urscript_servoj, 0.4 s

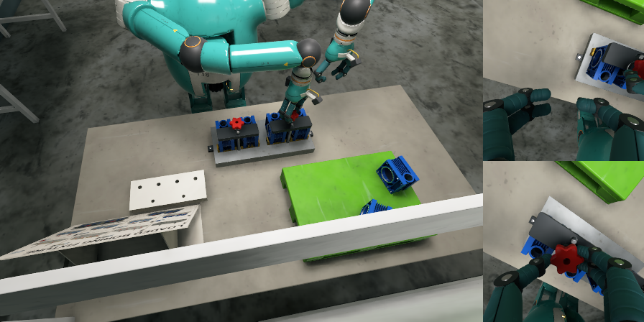R joints 111 -8 -65 50 87 -95 134, 384 238 164, 0 0 -100, 59 -81 0, 33, tips 0 -25 145, 12 25 146, -12 25 146. L joints 99 113 -79 130 -71 86 -36, 304 381 222, 0 0 -100, 26 -97 0, 33, tips 0 26 129, 12 -25 131, -12 -24 130. Torso joints 471. Base. Camera 916 -20 822, -50 7 -87, 17 99 -1
servoj([1.9304, -0.1366, -1.1423, 0.8813, 1.5127, -1.6552, 2.3374]) # right
rq_move(189) # right
set_thumb([0.000, -0.025, 0.145]) # right
set_index([0.012, 0.025, 0.146]) # right
set_middle([-0.012, 0.025, 0.146]) # right
servoj([1.7199, 1.9770, -1.3710, 2.2768, -1.2336, 1.5067, -0.6366]) # left
rq_move(188) # left
set_thumb([0.000, 0.026, 0.129]) # left
set_index([0.012, -0.025, 0.131]) # left
set_middle([-0.012, -0.024, 0.130]) # left
set_torso([0.471])
set_base([0.000, 0.000, 0.0000])

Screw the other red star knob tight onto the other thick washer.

servoj([1.9296, -0.1387, -1.1415, 0.8611, 1.5160, -1.6513, 2.9284]) # right
rq_move(217) # right
set_thumb([0.000, -0.016, 0.142]) # right
set_index([0.012, 0.018, 0.144]) # right
set_middle([-0.012, 0.018, 0.144]) # right
servoj([1.7201, 1.9763, -1.3709, 2.2760, -1.2337, 1.5069, -0.6365]) # left
set_index([0.012, -0.025, 0.130]) # left
set_base([0.000, 0.000, -0.0003])
